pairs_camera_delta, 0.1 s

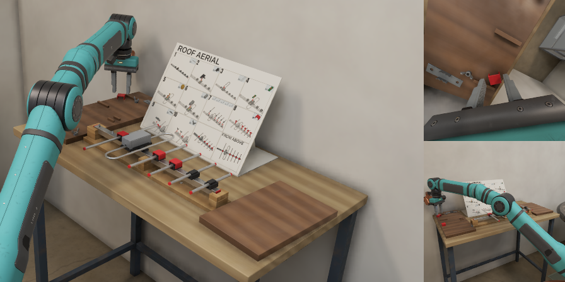R -321 -183 1931, -8 90 42, -99 -10 2, 38. Camera 731, 8 -90 -42

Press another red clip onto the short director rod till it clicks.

position x=-1 y=+12 z=+6 rotation rx=-0.1 ry=+0.0 rz=+0.0
